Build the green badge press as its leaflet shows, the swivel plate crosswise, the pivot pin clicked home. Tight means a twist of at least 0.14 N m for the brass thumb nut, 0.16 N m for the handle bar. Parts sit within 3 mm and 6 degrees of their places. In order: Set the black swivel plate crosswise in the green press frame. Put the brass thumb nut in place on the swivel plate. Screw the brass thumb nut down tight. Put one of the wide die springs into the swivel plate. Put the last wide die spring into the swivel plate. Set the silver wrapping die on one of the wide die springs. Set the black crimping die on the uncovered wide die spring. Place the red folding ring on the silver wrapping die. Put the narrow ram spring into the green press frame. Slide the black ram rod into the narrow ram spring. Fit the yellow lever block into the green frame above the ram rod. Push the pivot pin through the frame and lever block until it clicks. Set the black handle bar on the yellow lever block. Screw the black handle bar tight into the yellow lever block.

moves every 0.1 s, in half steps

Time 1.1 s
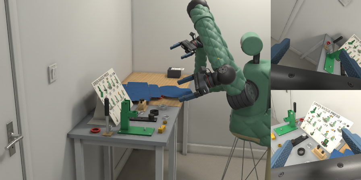C516 R563617863415528455447460575110e631702958 L544622653411540523505459591110e580538748

R504498502 L504496502
R504496502 L504494500
R504490502e502500498 L504488500e495496508
R502482500e502492498 L502482500e492488506
R502474500e504482498 L502474502e493478508
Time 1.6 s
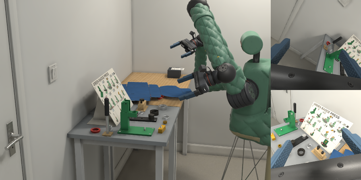C516 R563615863415528455447460575110e631700958 L544620653411540523505459591110e581536748

R504466500e504476500 L504466502e493472508
R504458502e504468500 L504458502e495464508
R504452502e502464500 L504452500e495460508
R504446502e500456498 L504444500e495458512
R504442500e498454498 L504442500e495458514
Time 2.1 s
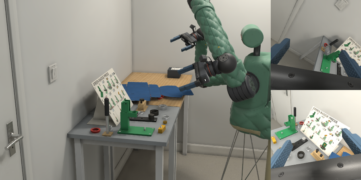C516 R563603863415529455447460575110e630689958 L544608653411540523505459591110e581526748

R502446500e500458500 L502446502e495460512
R502452500e502462500 L502452502e495460510
R504456502e504466500 L504454500e493460508
R504454502e504464498 L504454500e492460506
R504452502e502464498 L504452500e493460508
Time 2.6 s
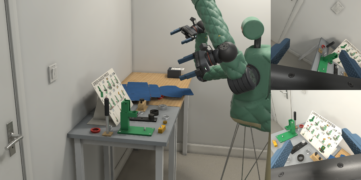C516 R563592863415529455447460575110e630677958 L544596653411540523505459591110e581515749

R504456500e502466498 L504454502e493460508
R504454500e504464500 L504452502e493460508
R504450500e502460500 L502450502e495458510
R504452502e502462500 L502452500e495460508
R504454502e504466498 L504454500e493462508
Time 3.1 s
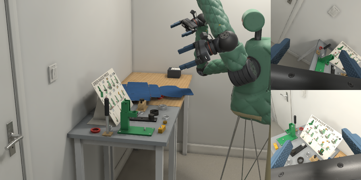C516 R563580863415529455447460575110e630666958 L543585653411540523505459591110e581503749

R502458502e504468498 L504456500e490462507
R502452500e502464498 L504452502e493460510
R504454500e504464500 L504454502e495460508
R504454502e504464500 L504454502e493460508
R504454502e504466500 L504454500e493460508
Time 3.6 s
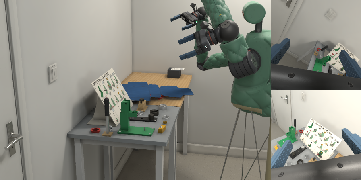C516 R563570863415529455447460575110e630655958 L544575653411540523505459591110e581492749

R504450502e502462498 L504450500e493460510
R504452500e502464498 L504452500e493460510
R504456500e502466498 L504454502e493462510
R504456500e504466500 L504456502e493462508
R504456502e504466500 L504456502e493462508
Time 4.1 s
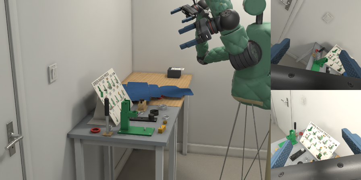C516 R563558863415529455447460575110e630643958 L544563653411540523505459591110e581481749

R504456502e504466500 L504454502e493462508
R504452502e502464498 L504450500e495460510
R504454502e502466498 L504454500e493462510
R504454500e502464498 L504454500e493462510
R504456500e504466500 L504456502e493462510
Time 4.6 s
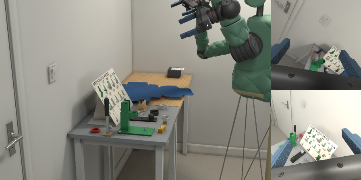C516 R563546863415529455447460575110e630632958 L544551653411540523505459591110e581470749

R504456500e504466500 L504454502e493462510
R504458502e504468498 L504456502e491462509
R504456502e504468498 L504454502e491460509
R504458502e506470498 L504458500e490460507
R504464500e508474499 L504464500e490462505
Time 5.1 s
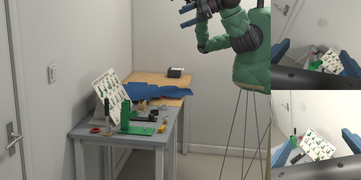C516 R563537863415528455447460575110e630622958 L544542653411540523505459591110e581458748

R504472500e508482499 L504472500e490472507
R504480502e504492498 L504480502e493484510
R504490502e502502498 Le493498512
hold
L504494502
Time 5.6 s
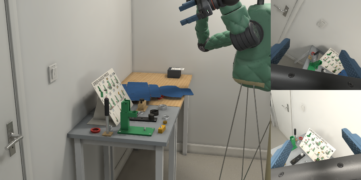C516 R562533863415529455447460575110e631618958 L543538653411540523505459591110e581454748

hold
R506496500
hold
B500502501
B500508504
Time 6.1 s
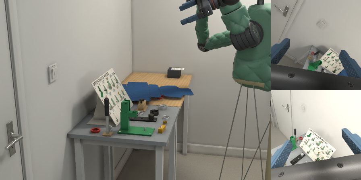C516 R563533862415528455447460575110e630618957 L544538653411540522505459591110e581454747

B499515507
B499523511
B499529514
B498536518
B497542521
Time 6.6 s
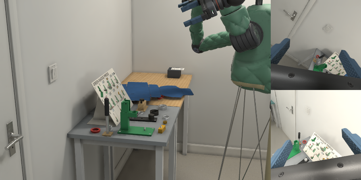C516 R552533843418528451443460572110e617617943 L544538633410540518500459591110e577454731

B497547523
B497551525
B497554526
B496555527
B496558529
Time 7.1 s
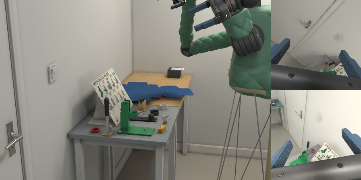C516 R538533809422528444438460567110e593618912 L548538599409540510492460591110e572454697

B497556528
B497556527
B496555526
B497552525
B497546523
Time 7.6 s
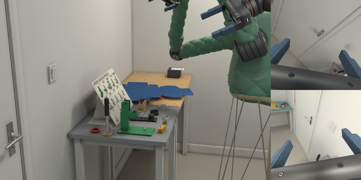C516 R524533765428529437431460560110e570618877 L555538557408540501483459590110e569454661

B497541521
B498535517
B499530514
B499522511
B499515508
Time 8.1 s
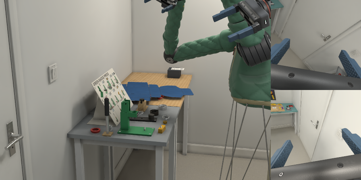C516 R519533742432529433428460556110e558618855 L561538536409540496478459589110e570454640

B500507504
hold
hold
hold
hold
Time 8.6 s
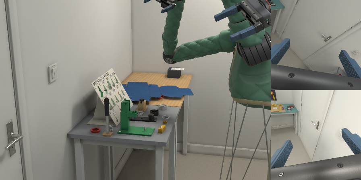C516 R519533742432528432428460556110e557618852 L562538536409540496478460589110e570454637

hold
hold
hold
hold
hold
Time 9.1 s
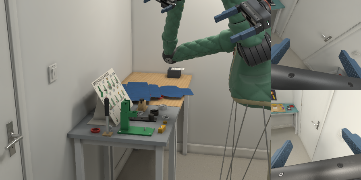C516 R519533741432529433428460556110e556618852 L562538535409540496478459589110e570454636

R499516512498506496460 L504496504
R491536517496514492460
R482564525495524488460
R476584534493532482500
R472600540491536481500
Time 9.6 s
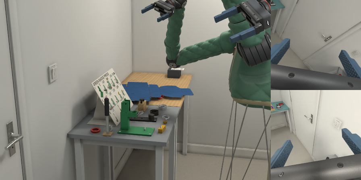C516 R514548747424533445436471571110e562626855 L562538535409540496478459589110e570454636

R475600544491536481500
R475602544491536481500e550568505
R475600544491536479472e546566499
R473602544493538478500e544560497
R473604544493538478500
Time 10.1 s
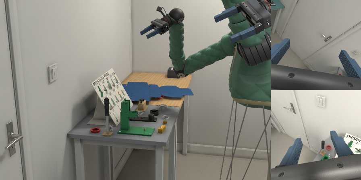C516 R507573757417543465456486588063e575642856 L562538535409540496478459589110e570454636

R477604542491538479500
R481604541491538479500
R485602543491538481500
R491604545491538481500e547532511
R497608544491538479500e546508531
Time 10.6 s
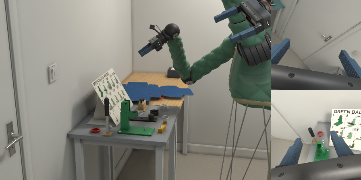C516 R501603768419558491490501599063e587655856 L562538535409540496478459589110e569454636

R501606546493538478500e541478553
R507604544491538479500e536456564
R513606543491538479500e532444568
R521604543491536479500e530450556
R527604542491536479500e529460546
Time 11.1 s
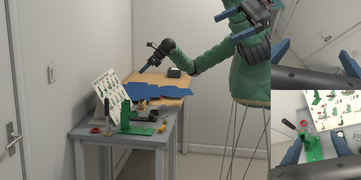C516 R504632779432572512524508597063e597645871 L562538535409540496478459589110e569454636

R531602542491536479500e528474534
R533602540491536479500e524476529
R534600538491536479500e520476527
R535602540491538479500e521484521
R535600540491536479500e525504510
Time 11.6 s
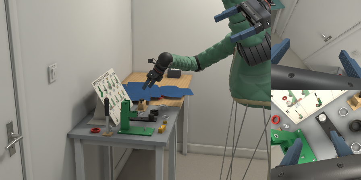C516 R512659790452585525556508582063e604638879 L562538535409540496478459589110e569454636

R536600538491536479500e521500511
R536602538491536479500e523504509
R534598536491536481500e528518500
R530602532491532481500
R524596529493526484500
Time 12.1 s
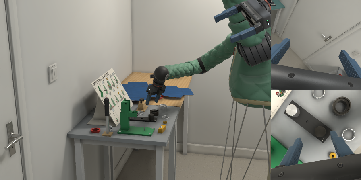C516 R520686799477593528579501561063e612642880 L562538535409540496478459589110e569454636

R513576519495514490500
R505552510498506496500
R500526506500502500500
hold
hold
hold
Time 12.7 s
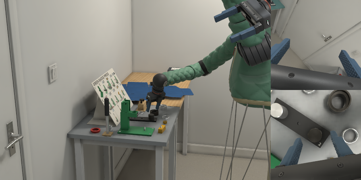C516 R521696801481594528582500557063e616646879 L562538535409540496478459589110e569454636

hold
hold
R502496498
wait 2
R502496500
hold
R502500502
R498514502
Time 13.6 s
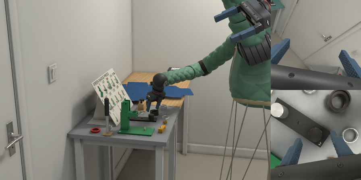C516 R521696801481594528582500557063e616646879 L562538535409540496478459589110e569454636

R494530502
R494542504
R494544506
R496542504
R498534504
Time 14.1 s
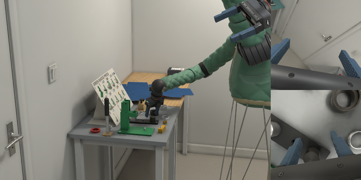C516 R519706802481594528582500557063e617649877 L562538535409540496478459589110e569454636

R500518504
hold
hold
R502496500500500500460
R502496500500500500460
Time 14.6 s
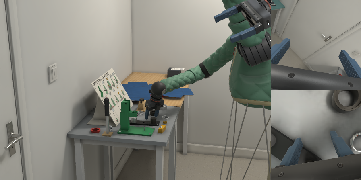C516 R519708802481594528582500557063e617650877 L562538535409540496478459589110e569454636

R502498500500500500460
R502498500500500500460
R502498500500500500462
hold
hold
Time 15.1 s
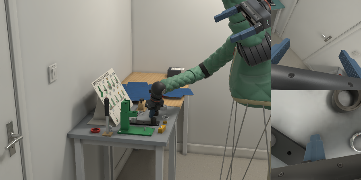C516 R519708802481594528582500557000e617650877 L562538535409540496478459589110e569454636

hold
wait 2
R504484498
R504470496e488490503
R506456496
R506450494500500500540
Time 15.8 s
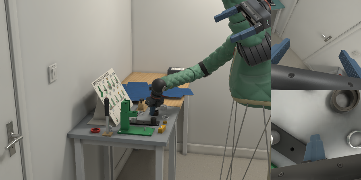C516 R519702802481594528582500557000e616648878 L562538535409540496478459589110e569454636

R508452494500500500540
R506464496500500500540
R504480498500500500540
R502490500500500500525
hold
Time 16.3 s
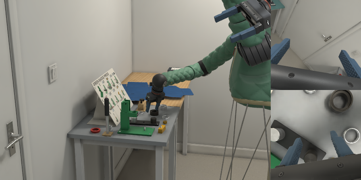C516 R520696801481594528582500557063e615646879 L562538535409540496478459589110e569454636

hold
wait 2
R505500484500494500500
R508502465500486500500
R510506443500474500500
R512506431500470502500
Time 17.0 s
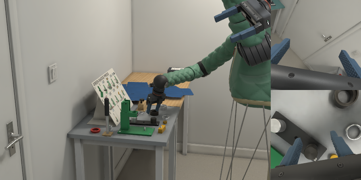C516 R521697795478594526576500565063e613648877 L562538535409540496478459589110e569454636

R512506435500472502500
R511504453498480500500
R506502476498488500500
hold
hold
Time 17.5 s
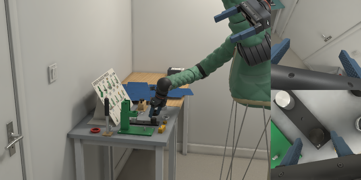C516 R522698784474594522565501576063e610650874 L562538535409540496478459589110e569454636

hold
hold
R500510502500500498500
R498522504
R498532504e498504496
R496532506
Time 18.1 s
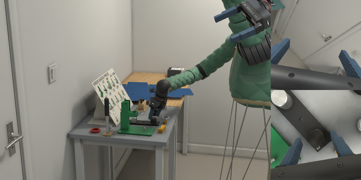C516 R522702784475594522565500576063e611651874 L562538535409540496478459589110e569454636

R496528506
R498526504
R500516502
hold
hold
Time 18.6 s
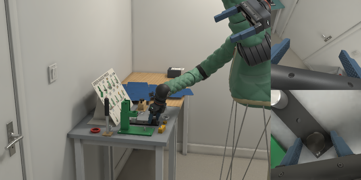C516 R521709785475594522565500576063e612652873 L562538535409540496478459589110e569454636

R502496500500500500460
R502496500500500500460
R502498500500500500460
R502498502500500500462
hold
hold
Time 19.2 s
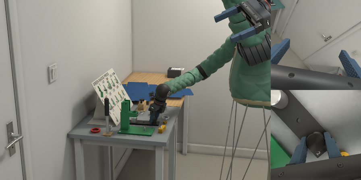C516 R521708785475594522565500576037e612652873 L562538535409540496478459589110e569454636

R502498500
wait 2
R502478500
R504460498500498500500
R511448489500492502500
R525450476500486502500
R545458455502474502500
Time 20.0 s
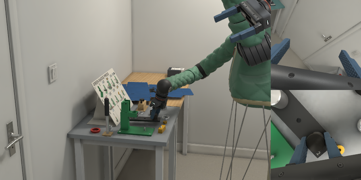C516 R523701784474594520562500578037e611650874 L562538535409540496478459589110e569454636

R560468436502462502500
R562476428500454500500e488494499
R552478433498450500500
R534484444500446500500
R515490457500444502500
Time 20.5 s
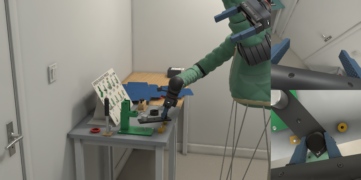C516 R536695766468594509524499597037e608648875 L562538535409540496478459589110e569454636

R500494468500444502500
R490494475498444502500
R487496479498444500500e483466515
R479496483498444500500e479462515
R466496494500446502500e479460515
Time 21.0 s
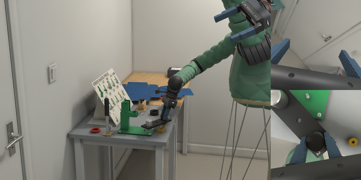C516 R534694759469595492474500596037e604641878 L562538535409540496478459589110e569454636

R448496505498446502500e479456515
R429496523498448502500
R416496535498452502500
R418498537498458502500
R434504530498470502500
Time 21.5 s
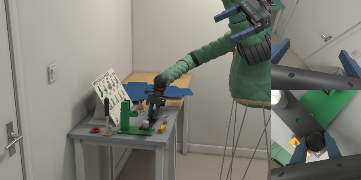C516 R516695764475594479434500575037e599630881 L562538535409540496478459589110e569454636

R461516521500482502500
R483522511500492500500
R496516504
hold
R502496500498498502500
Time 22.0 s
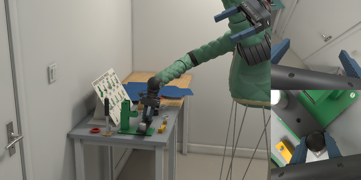C516 R511699767477595477428500569037e597630880 L562538535409540496478459589110e570454636

hold
hold
R500500500496502500500
R498504498
R500510498
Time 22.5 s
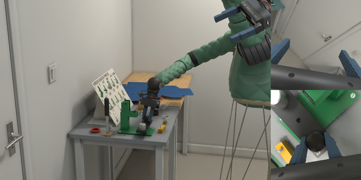C516 R510700767477594476428500569037e598630880 L562538535409540496478459589110e569454636

R502514500
R504514500
R502508500e496502496
R500502500e494498496
R498498502
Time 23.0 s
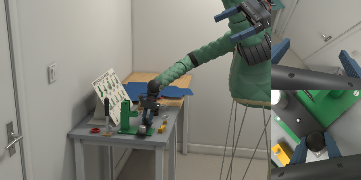C516 R510704767477594475428500569037e598631880 L562538535409540496478459589110e569454636

R500496500498502502500
R500496498
R504496498
R504498500
R504498502
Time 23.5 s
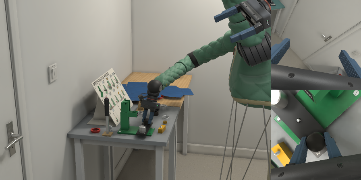C516 R510704767476594476428500569037e598631880 L562538535409540496478459589110e569454636

R502496504
R502496502
R500500500
R500506500
R500508500
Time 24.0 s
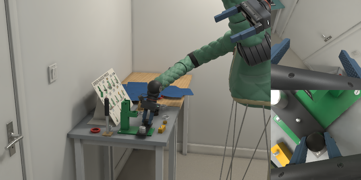C516 R510705767477594475428500569037e598632880 L562538535409540496478459589110e569454636

R502506500
hold
hold
R502500500500500500514
hold
hold
